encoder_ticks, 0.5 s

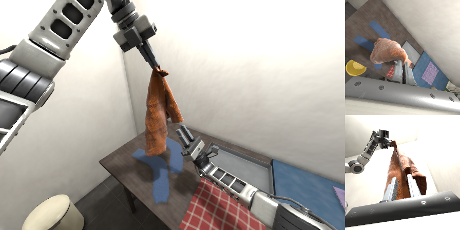R joints 50 5 -76 46 -143 -72 24, 541 67 1089, 26 61 75, 92 -40 0, 27. L joints 108 33 -56 72 -89 103 50, 536 170 1355, 41 -35 -84, 3 -92 40, 4. Torso joints 483. Base. Head 12 28. Camera 129 19 1384, 86 18 -47, 21 -98 0
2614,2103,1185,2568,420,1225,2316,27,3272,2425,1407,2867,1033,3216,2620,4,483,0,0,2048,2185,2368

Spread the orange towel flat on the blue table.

2638,2085,1190,2572,429,1258,2314,27,3272,2426,1407,2868,1033,3216,2618,0,483,0,0,2048,2185,2368
